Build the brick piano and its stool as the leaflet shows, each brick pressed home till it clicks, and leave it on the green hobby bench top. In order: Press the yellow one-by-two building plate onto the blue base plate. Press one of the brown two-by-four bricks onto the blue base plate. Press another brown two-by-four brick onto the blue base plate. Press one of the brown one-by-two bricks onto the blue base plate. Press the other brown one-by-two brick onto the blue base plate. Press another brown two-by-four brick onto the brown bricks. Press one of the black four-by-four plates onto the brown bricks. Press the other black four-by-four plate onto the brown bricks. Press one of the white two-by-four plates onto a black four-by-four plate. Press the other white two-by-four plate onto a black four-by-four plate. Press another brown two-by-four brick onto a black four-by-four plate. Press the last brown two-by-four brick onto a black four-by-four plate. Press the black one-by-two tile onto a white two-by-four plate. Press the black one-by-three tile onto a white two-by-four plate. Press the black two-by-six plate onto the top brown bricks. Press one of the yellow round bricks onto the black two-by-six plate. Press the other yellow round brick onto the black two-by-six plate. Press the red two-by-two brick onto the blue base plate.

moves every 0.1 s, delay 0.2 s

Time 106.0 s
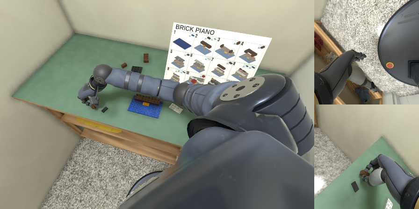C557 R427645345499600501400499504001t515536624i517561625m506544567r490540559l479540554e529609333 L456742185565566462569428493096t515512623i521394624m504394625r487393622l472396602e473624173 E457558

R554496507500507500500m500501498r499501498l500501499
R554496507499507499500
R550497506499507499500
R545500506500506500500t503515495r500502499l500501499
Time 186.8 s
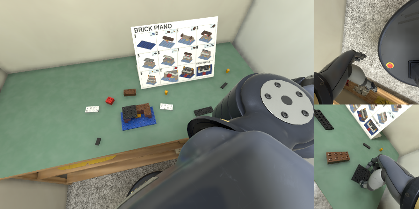C557 R624651358500600500439500579030t515516625i515578625m507544574r490540566l479539559e620556281 L456742185565566462569428493096t515512623i521394624m504394625r487393622l472396602e472624173 E457558

Rt500505500i500495500
R500501500t500505500i500495500
Ri500495500
Rt500506500i500494500
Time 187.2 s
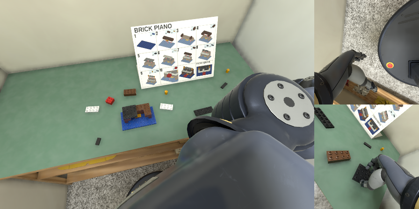C557 R624652358500600500439500579024t515520625i515574626m507544574r490540566l479539559e620560280 L456742185565566462569428493096t515512623i521394624m504394625r487393622l472396602e473624173 E457558

Ri500499500
Rt501507499
Rt501508499
hold
Rt501505499i501494499
Rt501509498i501489498m500500498r500501499l500500499
Rt502514497i502485497m500500497r500500497l500500497
Rt501515497m500500497l501500497
Ri502486497m500500497r500500497
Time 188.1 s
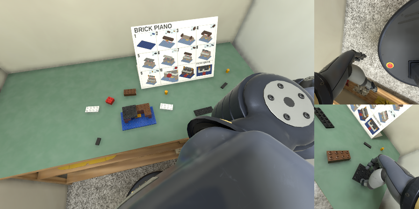C557 R624652358500600500439500579022t515522625i515574626m507544574r490540565l479539559e620559280 L456742185565566462569428493096t515512623i521394624m504394625r487393622l472396602e473624173 E457558

R500501500m500500497r500500497l501501498
R500500500m500500497l500500498
R500497500m500500497r500500497l500500498
R499494499m500500497l500500498
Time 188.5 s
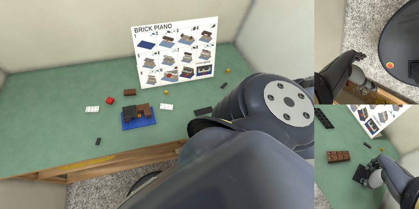C557 R624651358500600500439500579020t515523625i515572625m507544569r490540562l479540556e620559280 L456742185565566462569428493096t515512623i521394624m504394625r487393622l472396602e473624173 E457558

R496489499500498500500m500500497r500501497l500501498
R491486499500496500500
R481483498500494500500m500501498l500501498
R470481496500492500500m500501498r500501499
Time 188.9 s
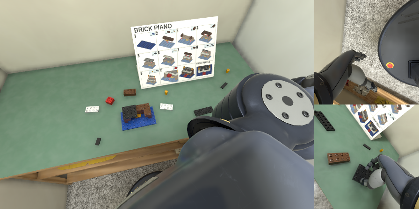C557 R623648358500600500437500578020t515523625i516572625m507544565r490540558l479540553e620557279 L456742185565566462569428493096t515512623i521394624m504394625r487393622l472396602e472624173 E457558

R460481494500490500500
R453482494500489500500e501476500 Le501500500
R449484494500489501500r499501499l500501500
R448485494499488501500
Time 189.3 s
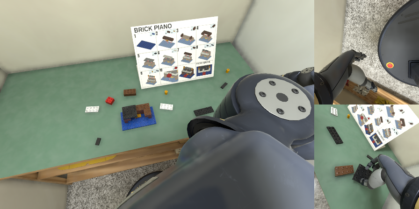C557 R609640356501600500428500569020t515523625i516572625m507545563r490541557l478541551e621550276 L456742185565566462569428493096t515512623i521394624m504394625r487393622l472396602e472624173 E457558

R449484494500488500500
R450484494500488500500
R449484493500489501500
R450485493500489501500e497481517
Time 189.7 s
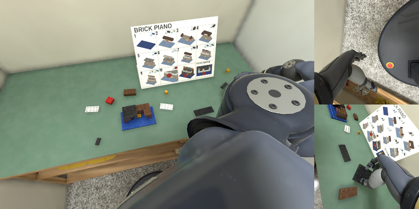C557 R587633353501600500417501556020t515523625i516572625m507545563r490542556l478542551e621540279 L456742185565566462569428493096t515512623i521394624m504394625r487393622l472396602e473624173 E457558

R454486494500489500500
R458487495500490500500
R466490496500492501500
R474492496500494501500
